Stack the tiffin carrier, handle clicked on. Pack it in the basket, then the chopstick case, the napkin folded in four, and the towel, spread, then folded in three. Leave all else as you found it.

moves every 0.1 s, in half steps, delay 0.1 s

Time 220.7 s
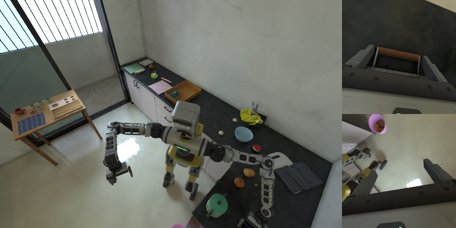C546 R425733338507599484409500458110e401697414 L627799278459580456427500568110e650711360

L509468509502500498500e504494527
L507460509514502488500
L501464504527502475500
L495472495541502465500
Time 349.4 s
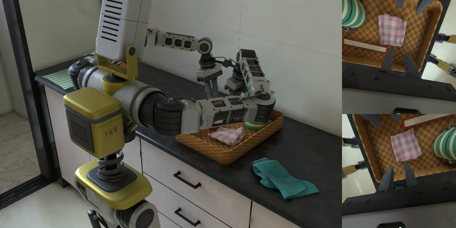C530 R560696608483597517571500571025e570656527 L543697624517597483430500429026e463635641

B502500500
B503500500
B504500500
B504500500
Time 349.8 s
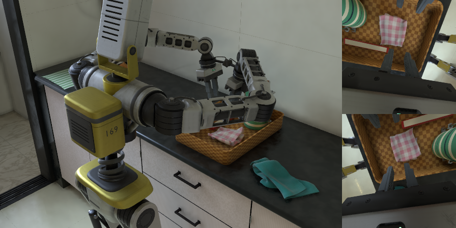C530 R561696609483597517571500571025e571656528 L544696625517597483430500429026e464635642

B505500500
B505500500
B505500500
B505500500
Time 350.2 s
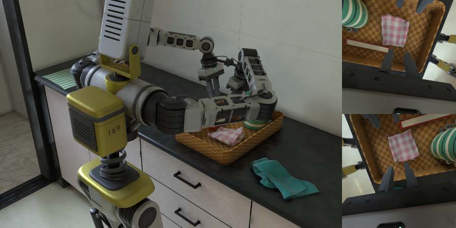C530 R562696610483597517571500571025e572656529 L545697627517597483430500429026e465635643

B505500500
B505500500
B505500500
B498500500
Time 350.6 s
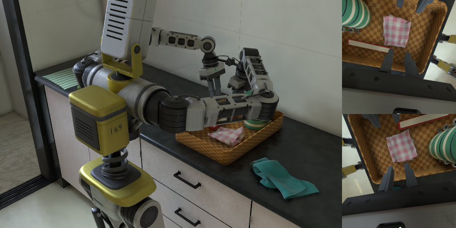C530 R564696611483597517571500571025e573656531 L547697628517597483430499429026e466635644

B492500500
B489500500
hold
hold
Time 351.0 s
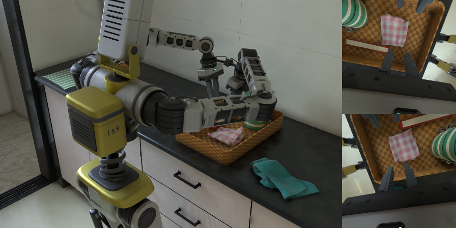C530 R561696609483597517571500571025e571656529 L544696625517597483430500429026e464635642

hold
hold
hold
hold
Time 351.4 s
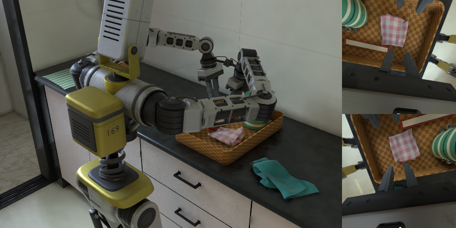C530 R562696609483597517571500571025e571656529 L544696626517597483430500429026e464635642

hold
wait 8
B499500500
B496500500
B494500500
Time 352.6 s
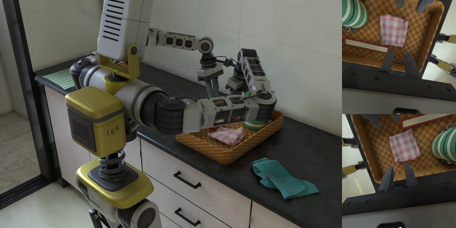C530 R561696609483597517571500571025e571656528 L544697625517597483430499429026e464635642

B495500500
R500500500 L502502500502500500474 B501500500
R506508501 L516520511509500498500
R514514501502500502500 L532544522519498495500
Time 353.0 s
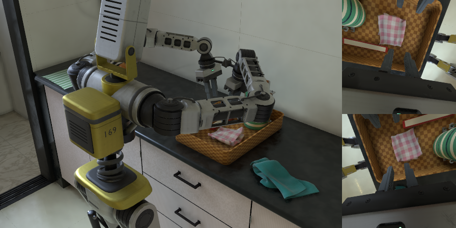C530 R560696607483597517571500571025e570656527 L543696624517597484430500429024e463635641

R519518495503500505500 L546566527530498493500
R522520494505500505500 L557576533538496491500
R525526495505500505500 L555580533536496491500e554532459
R527528497507500505500 L548574525528498491500e544532461
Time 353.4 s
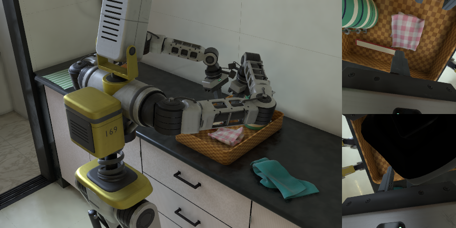C530 R564700607480596519571500571025e570658526 L553709630521598504431518429000e471640636

R523526496505500505500 L537568517522498494500e540538463
R519522495506500503500 L532568514519498495500
R517516497504498503500 L526562511515498497500
R513514498502498502500 L521552508511498496500
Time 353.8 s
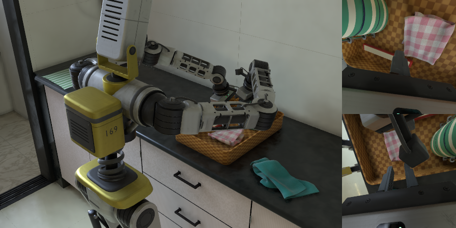C530 R569705607477594523571500571025e571661523 L562725635525594521433533433000e480649627

R506506499 L513530505507498497500
R502502500
hold
hold
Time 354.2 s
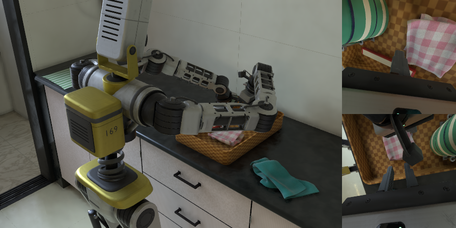C530 R571707606476594524570500571025e571662523 L565732636526593526435537434000e483655623

L502520502
L502538500
L502540498
L502530500
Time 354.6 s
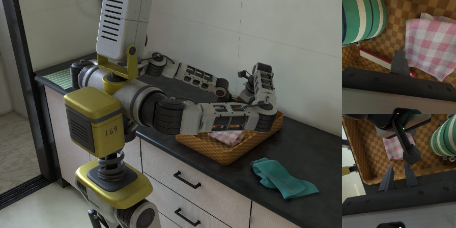C530 R571707606476594524570500571025e571662523 L565736636526593526435537434000e484658622

L500524500
L500520500
L500520500
L500518500
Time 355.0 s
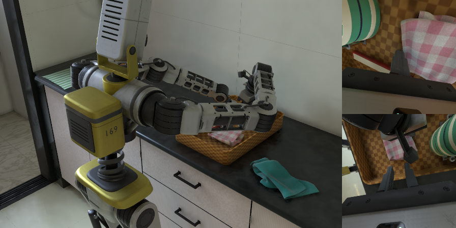C530 R571707606476594524570500571025e571662523 L565742636526593526435537434000e484663619

L500512500
hold
hold
L492508509
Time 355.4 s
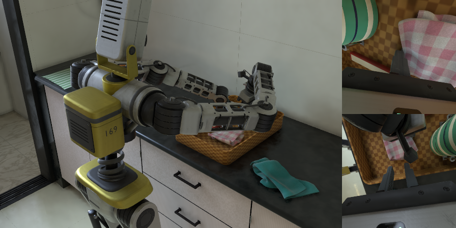C530 R571707606476594524570500571025e571662523 L565744636527593526435538434000e484664619

L484506517
L479506523
L479506523
L477506522
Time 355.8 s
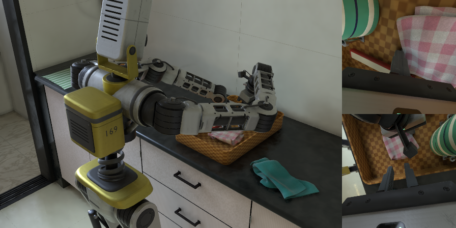C530 R571707606476594524570500571025e571662523 L563744639527593526435537434000e483663622

L478504520
L484494519
L493482515
L497462504488502500500
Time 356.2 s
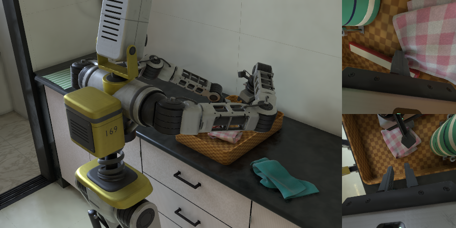C530 R571707606476594524570500571025e571662523 L559743643526593526435537434000e479660627

L495448495476506498500
L493444495472508497500
L493450493474508497500
L497468495484504499500
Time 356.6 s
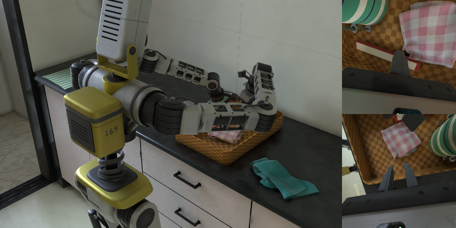C530 R571707606476594524570500571025e571662523 L558734643528595512433529432000e475657633

L498490498
hold
L500502500
R500500500500498500504 L500500500500500500536
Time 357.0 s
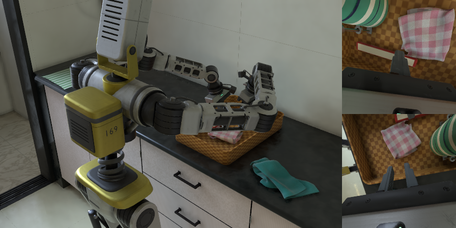C530 R571707606476594524570500571025e571662523 L558729642529596505432524431000e473656635

R501500504499488494500 L496494499497504504500
R502500511494476487500 L492486500495506507500
R503502517492460478500 L488480500490510510500
R504504523491448472500 L482474499490514512500
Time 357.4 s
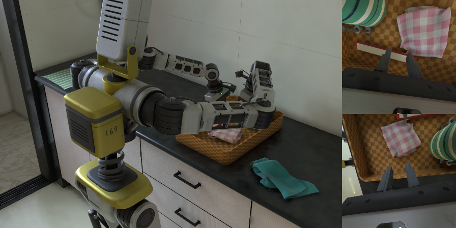C530 R571707608479596518560498580029e570661526 L556727642526597501429520433036e473655635

R505506525490442468500 L474468499489516514500
R507506526492440466500 L469462500489520516500
R507510526495440464500 L461460501491524517500
R507514528496440465500 L455462500495524513500
